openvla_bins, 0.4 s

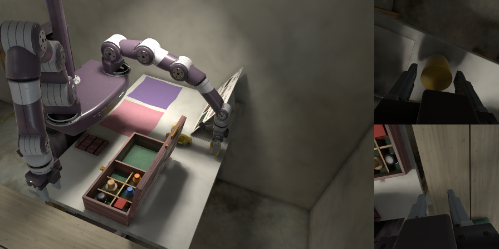R -446 218 924, -11 75 65, -34 59 -73, 42. L 145 107 1441, -10 75 66, -16 64 -75, 72. Base. Camera 1060, 11 -75 -66

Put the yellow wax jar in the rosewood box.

128 128 128 128 128 128 114 127 129 128 128 128 128 196 128 128 128
